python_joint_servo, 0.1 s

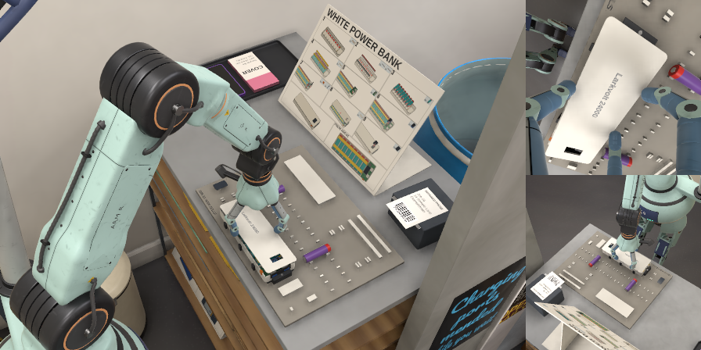R joints -20 23 116 -5 33 22, 396 148 54, 1 0 -100, 100 3 1, 85, tips 0 -59 147, 38 25 147, -40 26 147. Torso joints 275. Base. Camera 40 -531 1062, 32 59 -74, 88 -48 0
arm.servo_j([-0.343, 0.404, 2.024, -0.082, 0.577, 0.380])
arm.gripper.move(0.085)
arm.move_thumb(0.000, -0.059, 0.147)
arm.move_index(0.038, 0.025, 0.147)
arm.move_middle(-0.040, 0.026, 0.147)
torso.move(0.275)
base.move(0.000, 0.000, 0.000)

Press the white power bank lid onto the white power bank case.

arm.servo_j([-0.348, 0.390, 2.057, -0.106, 0.529, 0.414])
arm.gripper.move(0.070)
arm.move_thumb(0.000, -0.048, 0.147)
arm.move_index(0.034, 0.019, 0.146)
arm.move_middle(-0.035, 0.017, 0.145)
